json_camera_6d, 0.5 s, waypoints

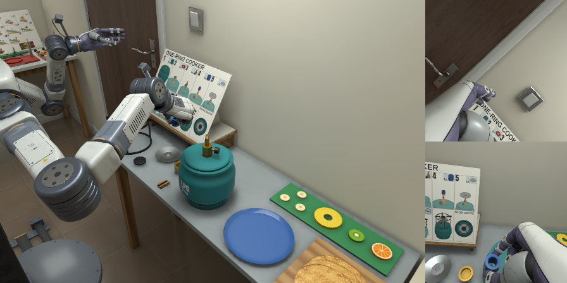R -117 -70 1032, -21 49 85, 91 -22 36, 11, tips 16 28 125, 15 64 126, 6 44 68, -10 41 61, -21 40 55. L -374 -407 1250, 100 8 -5, -9 62 -78, 96, tips 15 12 123, 21 -106 124, 4 -106 125, -13 -107 122, -28 -104 102. Base. Camera 820, 2 -83 -56
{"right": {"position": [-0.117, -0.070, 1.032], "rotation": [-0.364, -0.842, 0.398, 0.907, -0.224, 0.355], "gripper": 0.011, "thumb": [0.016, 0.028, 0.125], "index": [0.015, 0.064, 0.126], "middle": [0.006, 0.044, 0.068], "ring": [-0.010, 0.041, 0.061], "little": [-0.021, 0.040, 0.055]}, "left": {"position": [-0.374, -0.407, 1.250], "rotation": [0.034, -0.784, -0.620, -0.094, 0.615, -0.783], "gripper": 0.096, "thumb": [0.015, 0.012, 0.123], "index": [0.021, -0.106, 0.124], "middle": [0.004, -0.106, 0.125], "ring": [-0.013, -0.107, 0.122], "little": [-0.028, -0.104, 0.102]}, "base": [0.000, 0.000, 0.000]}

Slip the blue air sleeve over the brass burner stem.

{"right": {"position": [-0.022, -0.035, 0.994], "rotation": [0.013, -0.881, 0.474, 1.000, 0.014, -0.002], "gripper": 0.000, "thumb": [0.017, 0.034, 0.123], "index": [0.016, 0.056, 0.124], "middle": [0.006, 0.044, 0.068], "ring": [-0.010, 0.041, 0.061], "little": [-0.021, 0.040, 0.055]}, "left": {"position": [-0.373, -0.407, 1.250], "rotation": [0.035, -0.784, -0.620, -0.094, 0.615, -0.783], "gripper": 0.096, "thumb": [0.015, 0.012, 0.123], "index": [0.021, -0.106, 0.124], "middle": [0.004, -0.106, 0.125], "ring": [-0.013, -0.107, 0.122], "little": [-0.028, -0.104, 0.102]}, "base": [0.000, 0.000, 0.000]}
